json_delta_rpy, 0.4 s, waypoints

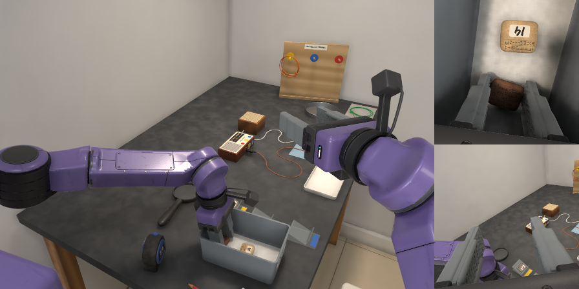R 486 -325 402, 76 64 -13, 64 -77 -3, 56. L 544 -175 25, 5 -18 -98, -99 9 -7, 38. Camera -11 -361 655, 80 29 -53, 34 -94 0

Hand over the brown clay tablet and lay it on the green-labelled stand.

{"right": {"position": {"x": -1.7, "y": 0.8, "z": -4.1}, "rotation": {"roll": -0.5, "pitch": 0.0, "yaw": 0.5}}, "left": {"position": {"x": 0.1, "y": -0.3, "z": 9.7}, "grip": 0.00}}
